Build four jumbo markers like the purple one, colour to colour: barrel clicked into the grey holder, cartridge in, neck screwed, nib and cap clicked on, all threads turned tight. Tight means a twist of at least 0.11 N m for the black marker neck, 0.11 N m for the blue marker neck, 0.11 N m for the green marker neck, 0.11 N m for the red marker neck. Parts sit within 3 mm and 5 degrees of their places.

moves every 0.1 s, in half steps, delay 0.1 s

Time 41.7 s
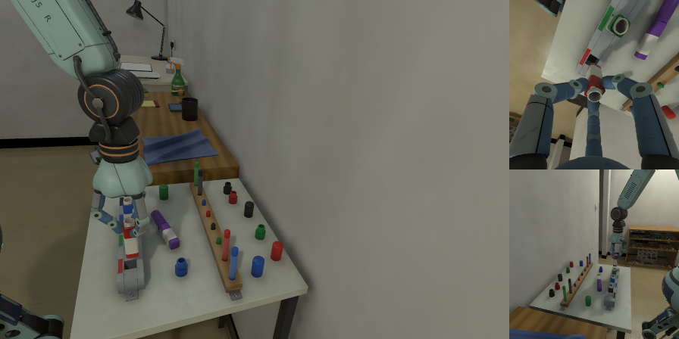C527 R448597362500600500593500537020t500484645i517509646m484508645e398463363

Ri468486478m531486479
R500502500
hold
hold
R501502501501500499500
R503506503
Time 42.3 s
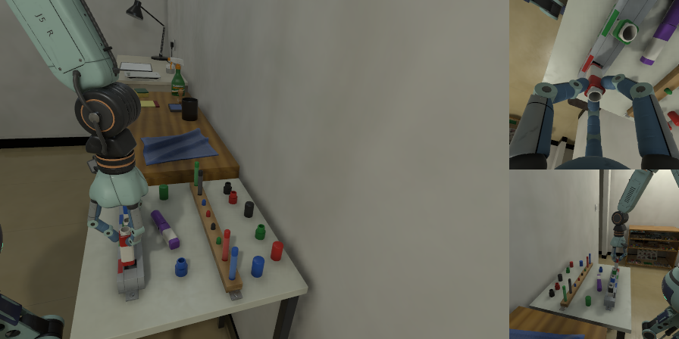C527 R447600362499600500593500536020t500484645i517509646m484508646e401464363

R503510500500500497500
R503510500
R500510500
R499512501
R499512501
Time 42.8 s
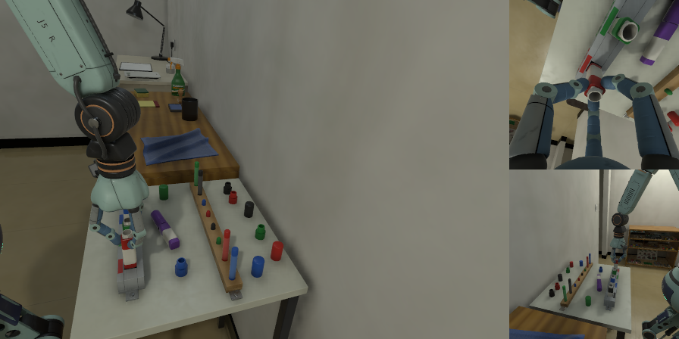C527 R447603362501600501593499536020t500484645i517509646m484508646e402465363

R500510500
R500510500
R500512500
R500512500
R500514500
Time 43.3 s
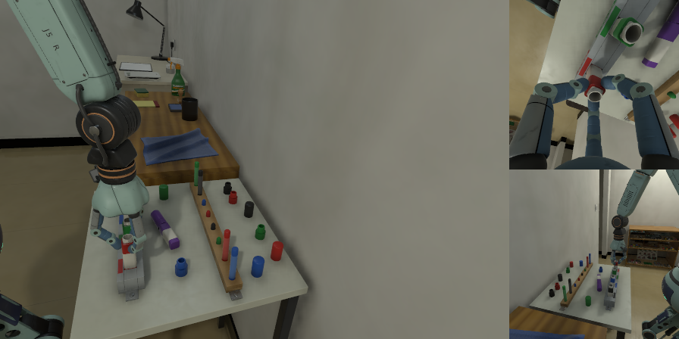C527 R447606363501600501593499536020t500484645i517509646m484508645e405467363

R500514500
R500512500t500520489i467487478m532487479
R499514499
R499518499
R500520500
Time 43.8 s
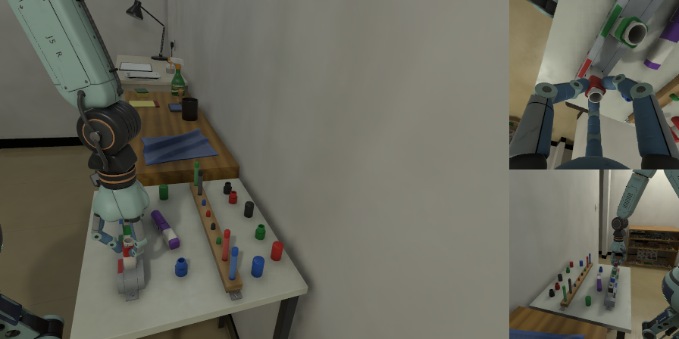C527 R447608362501600501593498536020t500485644i517510646m484509646e407468363

R500522500
R500518500
R500518500
R500516500t500520489i470483479m529483479
R500510500
